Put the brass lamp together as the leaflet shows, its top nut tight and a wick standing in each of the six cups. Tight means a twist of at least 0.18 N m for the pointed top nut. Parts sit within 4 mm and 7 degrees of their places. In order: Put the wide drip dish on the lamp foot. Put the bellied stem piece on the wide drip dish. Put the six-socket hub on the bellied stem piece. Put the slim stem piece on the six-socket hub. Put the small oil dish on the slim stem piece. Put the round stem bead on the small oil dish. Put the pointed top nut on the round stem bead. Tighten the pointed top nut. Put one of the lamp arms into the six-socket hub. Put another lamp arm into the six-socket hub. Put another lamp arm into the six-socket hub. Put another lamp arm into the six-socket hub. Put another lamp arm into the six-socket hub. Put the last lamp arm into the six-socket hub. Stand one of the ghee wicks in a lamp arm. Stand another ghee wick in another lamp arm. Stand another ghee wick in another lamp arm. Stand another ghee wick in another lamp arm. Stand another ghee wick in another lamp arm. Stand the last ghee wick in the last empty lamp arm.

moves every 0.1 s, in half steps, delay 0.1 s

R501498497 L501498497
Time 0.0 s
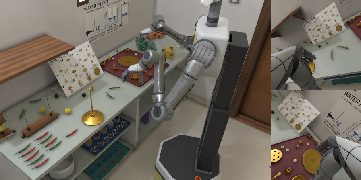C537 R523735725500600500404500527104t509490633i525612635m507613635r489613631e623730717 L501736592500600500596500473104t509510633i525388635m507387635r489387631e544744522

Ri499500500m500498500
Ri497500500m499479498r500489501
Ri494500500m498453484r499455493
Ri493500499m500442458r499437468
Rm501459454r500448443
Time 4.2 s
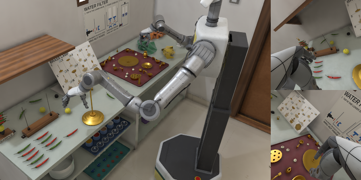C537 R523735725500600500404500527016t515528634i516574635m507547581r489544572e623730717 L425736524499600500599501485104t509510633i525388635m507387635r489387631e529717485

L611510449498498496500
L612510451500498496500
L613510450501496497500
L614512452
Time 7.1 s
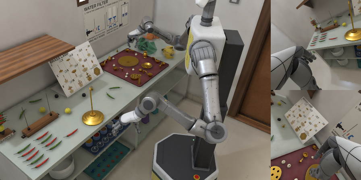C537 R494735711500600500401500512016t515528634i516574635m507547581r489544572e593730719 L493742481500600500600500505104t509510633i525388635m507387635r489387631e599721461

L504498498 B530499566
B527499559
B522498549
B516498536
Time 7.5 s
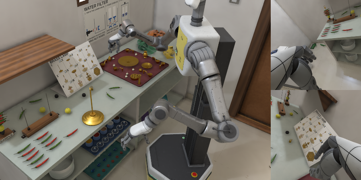C537 R457735684500600500400500490016t515528634i516574635m507547581r489544572e549730713 L506742459500600500596500526104t509510633i525388635m507387635r489387631e615721463

B509499519
hold
hold
hold
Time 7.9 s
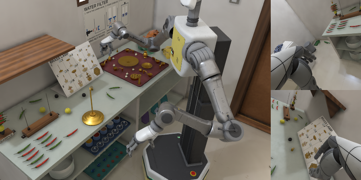C537 R449735677500600500401500485016t515528634i516574635m507547581r489544572e543730711 L510742455500600500595500531104t509510633i525388635m507387635r489387631e617721464

hold
hold
R512498521497498499500t500503500i500496500
R525498544493494499500t500504500i500495499m500500499r500500499
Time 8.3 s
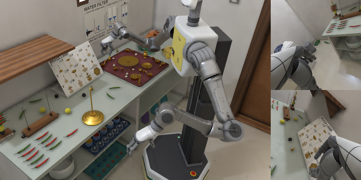C537 R450735678500600500401500485016t515528634i516574635m507547581r489544572e545730712 L509742455500600500595500531104t509510633i525388635m507387635r489387631e617721463

R538500568490490498500t501517496i502482495m500500497r500500497
R546504586488490497500t500501500i500499500m500501500r500500499
R552512597485488496500t500505499i501496499
R552522599485486496500t499493502i499508502m500500502r500500502e567482526
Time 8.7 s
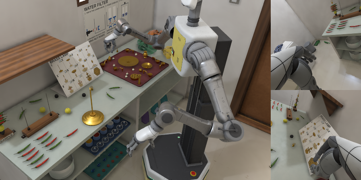C537 R457735691502600493402501479000t517538632i518562633m507547579r489544570e555727718 L510742455500600500595500531104t509510633i525388635m507387635r489387631e617721464

R551532600487488495500e559486517
R550540598486488493500e549486515
R550548594486488493500
R549554592489488494500
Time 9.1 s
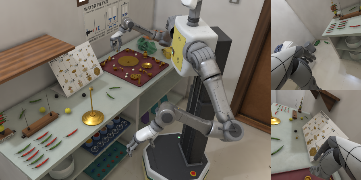C537 R468742713507598482405501469010t516532634i517569635m507547581r489544571e568724723 L510742455500600500595500531104t509510633i525388635m507387635r489387631e617721463

R547560588489490494500
R546564585490490493500
R542568582490490493500
R541570580490490493500
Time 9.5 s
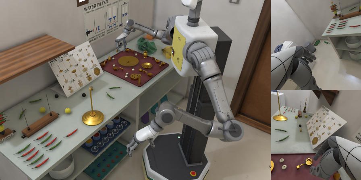C537 R478756732513596474408502461010t515531634i517569635m507547581r489544572e573721725 L510742455500600500595500531104t509510633i525388635m507387635r489387631e617721463

R540574576492490493500
R540578572493490494500
R532576560496492495500
R525572544497494495500
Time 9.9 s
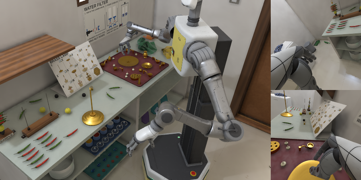C537 R487773749520592467411502454010t515531634i517569635m507547581r489544572e566718728 L509742455500600500595500531104t509510633i525388635m507387635r489387631e617721463

R515558524
R506542508502498499500
R503520501
R502504499
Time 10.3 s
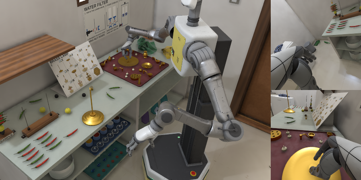C537 R490787755522591465413503451010t515531634i517569635m507547581r489544572e555717727 L509742455500600500595500531104t509510633i525388635m507387635r489387631e617721463

hold
hold
hold
hold
R499498498
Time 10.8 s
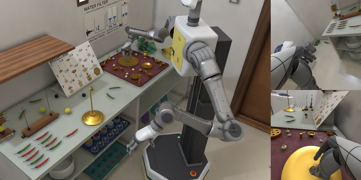C537 R490787755523591466413503451010t515531634i517569635m507547581r489544572e555717727 L510742455500600500595500531104t509510633i525388635m507387635r489387631e617721463

R498498496
hold
hold
hold
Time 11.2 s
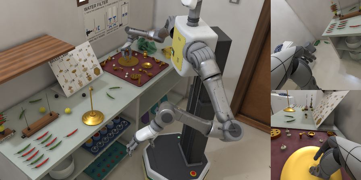C537 R490787755523591466413503451010t515531634i517569635m507547581r489544572e555717727 L510742455500600500595500531104t509510633i525388635m507387635r489387631e617721463

R504508500
R507518501
R504520500
R502516499
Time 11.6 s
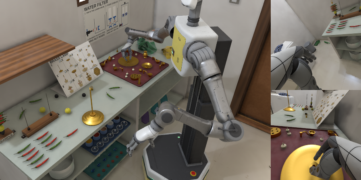C537 R490790755523591466413503451010t515531634i517569635m507547581r489544572e554717726 L510742455500600500595500531104t509510633i525388635m507387635r489387631e617721463

R502508499
hold
R502498499
hold
Rt500502500
Rt501505500i500497500
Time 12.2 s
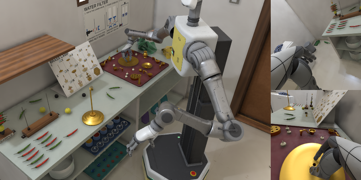C537 R490792755523591466413503451010t515531634i517569635m507547581r489544572e552717726 L510742455500600500595500531104t509510633i525388635m507387635r489387631e617721463

hold
Rt501504500
Rt501504500i500496500
Rt500501500
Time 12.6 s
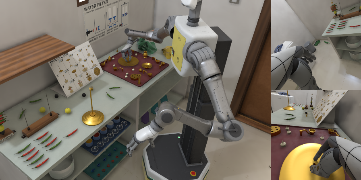C537 R490792755523591466413503451005t516536634i517567635m507547581r489544572e552717726 L510742455500600500595500531104t509510633i525388635m507387635r489387631e617721463

Rt500499500i500496500
Rt501507498i501494498m500500499
Rt503524491i504479491m500500497r500500497
Rt505538482i507466482m500500496
Rt506542478i508461478r500500497
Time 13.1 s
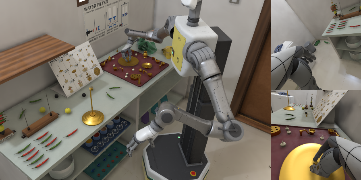C537 R490792755523591466413503451004t516536634i518565635m507547578r489544569e552717726 L510742455500600500595500531104t509510633i525388635m507387635r489387631e617721463

Rt506542478m500500497r500500497
Rt506542478m500500497r500500497
Rt506542478m500500497r500500497
Rt506542478m500500497r500501497
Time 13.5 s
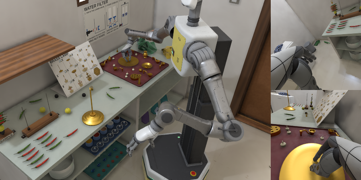C537 R490792755522591466413503451003t516537634i517565635m507547575r489544566e552717726 L510742455500600500595500531104t509510633i525388635m507387635r489387631e617721463

R502496499t506542478m500500497r500501497
R501474497t506542478m500500497r500501497
R499450494t506542478m500500497r500501497
R495430474502498499500t506542478m500500497
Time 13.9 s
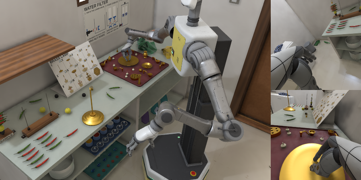C537 R490788755523591466413503451003t516537634i517565635m507547571r489545562e554717726 L509742455500600500595500531104t509510633i525388635m507387635r489387631e617721463

R486418447500496500500t506542478m500501498r500501499
R477422421498494501500t506542478m500501498r500501499
R471434403498492501500t506542478
R467440394498492501500t506542478
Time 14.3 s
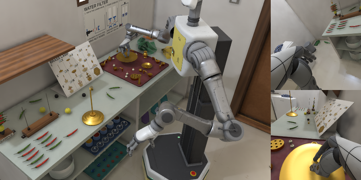C537 R486773742524592468415504448004t516537634i517565635m507548568r489546560e565719727 L510742455500600500595500531104t509510633i525388635m507387635r489387631e617721463

R466440392498492501500t506542478
R468440392497490499500t506542478
R468442392496490500500t506542478e480516485
R465444391496492502500t506542478
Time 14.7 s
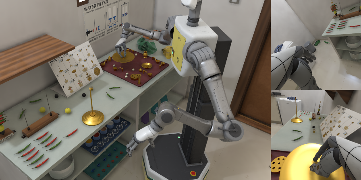C537 R479760719527592470419505442004t516537634i517565635m507548568r489546560e567721725 L510742455500600500595500531104t509510633i525388635m507387635r489387631e617721463

R465446391498492501500t506542478
R467448390498490501500t506542478
R466448388498490501500t506541478
R466450388498490501500t506541478
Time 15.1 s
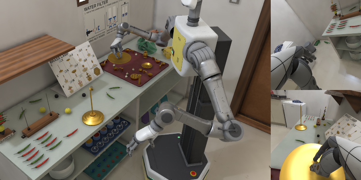C537 R472749694528592472423504436004t516537634i517565635m507548568r489546560e561724722 L509742455500600500595500531104t509510633i525388635m507387635r489387631e617721463

R464452389498490501500t506541478e434512476
R463452387498490501500t506541478
R463454387498492501500t506541478
R466458388498492501500t505541478
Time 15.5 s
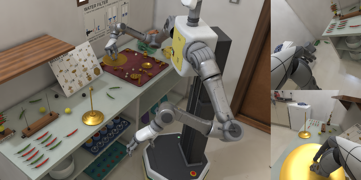C537 R464739670531591474428504431004t516537634i517565635m507548568r489546560e547726717 L509742455500600500595500531104t509510633i525388635m507387635r489387631e617721463

R465460386498490501500t505541478
R465462386498490501500t505541478e414504447
R465462386498492501500t505541478e414504438
R464466384498492501500t505541478
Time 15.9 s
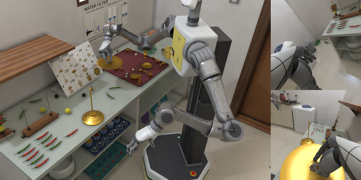C537 R456732645533591476433505426003t516537634i517565635m507548568r489546560e529726708 L510742455500600500595500531104t509510633i525388635m507387635r489387631e617721463

R464468384499490503500t505541478
R464470384499490503500t505541478
R464474384498490501500t505541478
R463476383496490502500t505541478e431488413
